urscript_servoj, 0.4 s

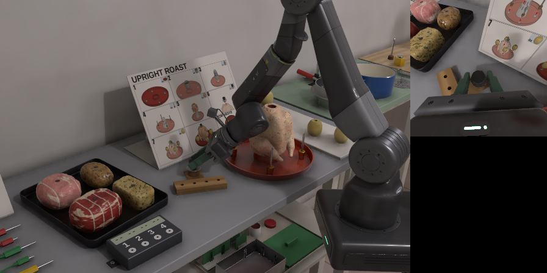R joints 37 41 106 117 23 41, 522 -209 48, 73 -11 -68, -14 -99 0, 40. Torso joints 502. Camera 485 1054 763, 0 -89 -45, -100 -2 2
servoj([0.6384, 0.7143, 1.8504, 2.0364, 0.4018, 0.7220])
rq_move(162)
set_torso([0.502])

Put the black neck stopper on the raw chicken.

servoj([0.6316, 0.6949, 1.8488, 2.0008, 0.3894, 0.7663])
rq_move(203)
